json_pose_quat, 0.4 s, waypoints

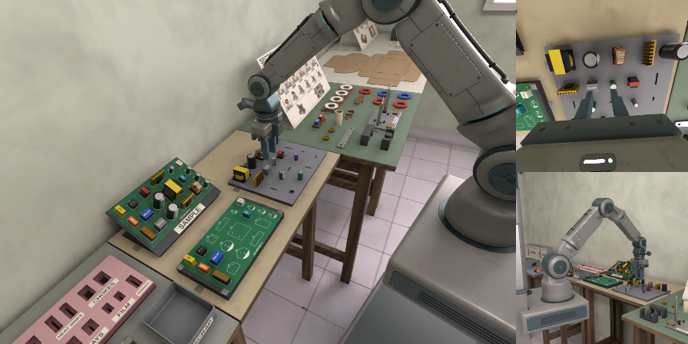R 612 75 880, 0 0 -100, 22 -98 0, 32. Base. Camera 99 608 1398, 57 -53 -63, -73 -68 -9
{"arm": {"position": [0.612, 0.075, 0.880], "rotation": [0.000, -0.994, -0.108, -0.001], "gripper": 0.032}, "base": [0.000, 0.000, 0.000]}

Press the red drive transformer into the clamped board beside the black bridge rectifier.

{"arm": {"position": [0.628, 0.006, 0.870], "rotation": [-0.003, -0.994, -0.113, -0.001]}}
